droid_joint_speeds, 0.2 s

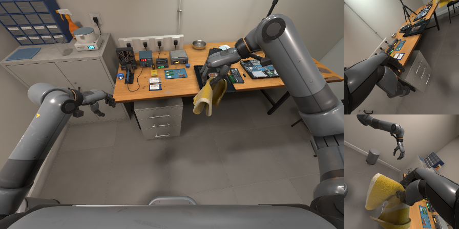R joints 40 53 -14 112 97 -87 -29, 536 -152 1106, 2 10 -99, 16 98 10, 3, tips 23 43 121, 25 65 126, 6 60 124, -13 56 121. L joints -4 47 4 128 55 -72 -3, 507 301 975, 9 -4 -99, -87 47 -10, 44, tips 16 -17 124, 26 -77 125, 6 -77 125, -15 -77 121. Torso joints 688. Base. Head 0 53. Camera 126 -1 1435, 60 0 -80, 0 -100 0

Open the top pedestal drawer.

[-0.04, 0.02, 0.04, 0.04, 0.02, 0.00, 0.00, 1.00, 0.000, 0.000, 0.000, 0.000, 0.000, 0.000, 0.000, 0.000, 0.000, 0.000, 0.000, 0.000, -0.02, 0.00, 0.01, 0.05, -0.02, -0.01, 0.02, 0.54, 0.000, 0.000, 0.000, 0.000, 0.000, 0.000, 0.000, 0.000, 0.000, 0.000, 0.000, 0.000, 0.000, 0.244, 0.005, 0.25, 0.00, 0.00]
